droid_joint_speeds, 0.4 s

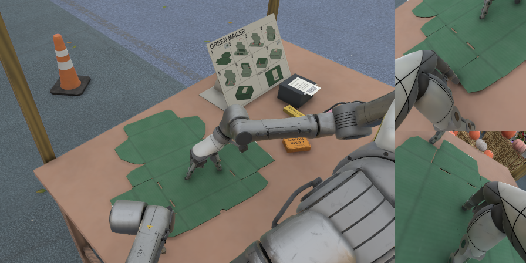R joints 31 21 -50 88 43 -54 -11, 594 -12 14, 1 0 -100, 46 89 1, 72, tips 9 -10 133, 17 109 135, 6 47 81, -11 44 72. L joints 22 57 -55 109 53 -48 33, 497 255 30, -34 -16 -93, -88 41 25, 50, tips 11 -6 134, 14 -97 135, 7 -47 81, -11 -43 71. Torso joints 840. Base. Camera 24 558 938, 54 -51 -67, -69 -73 0

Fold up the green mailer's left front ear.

[0.00, 0.00, 0.00, 0.01, 0.00, -0.01, 0.01, 0.45, 0.000, 0.002, 0.000, -0.002, 0.003, -0.003, 0.000, 0.000, 0.000, 0.000, 0.000, 0.000, 0.04, 0.06, 0.05, 0.22, -0.02, -0.14, 0.16, 0.50, 0.000, 0.000, 0.000, 0.006, 0.001, -0.001, 0.000, 0.000, 0.000, 0.000, 0.000, 0.000, 0.000, 0.000, 0.000, 0.000]
